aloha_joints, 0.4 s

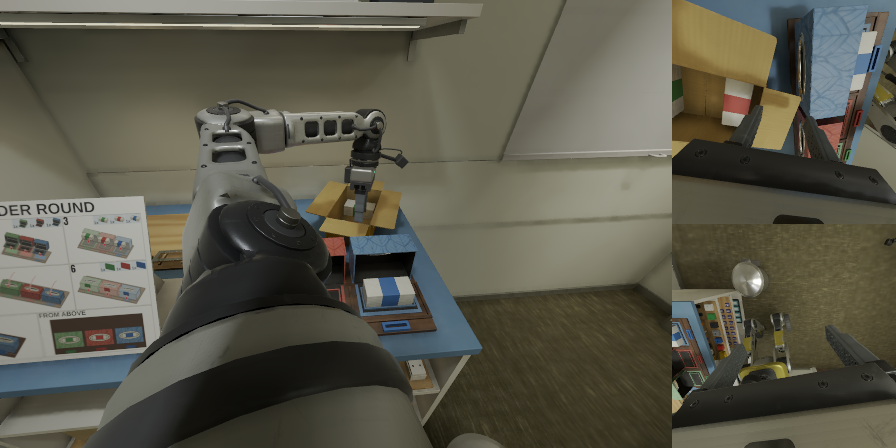R joints 159 43 -122 98 -41 105 -133, 338 -221 429, 0 0 -100, 0 -100 0, 110. L joints 58 100 -61 90 -77 93 -41, 289 550 146, -9 -15 -98, -52 -84 18, 58. Torso joints 365. Base. Head 72 35. Camera 67 83 474, 26 77 -58, 95 -31 0
[1.006, 1.745, -1.065, 1.569, -1.338, 1.630, -0.710, 0.52, 2.778, 0.753, -2.127, 1.708, -0.723, 1.831, -2.319, 1.00, 0.365, 0.000, 0.000, 0.000, 1.251, 0.619]

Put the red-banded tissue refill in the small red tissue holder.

[0.993, 1.555, -1.010, 1.099, -1.474, 1.733, -1.086, 0.52, 2.778, 0.754, -2.127, 1.709, -0.724, 1.831, -2.319, 1.00, 0.365, 0.000, 0.000, 0.000, 1.251, 0.619]
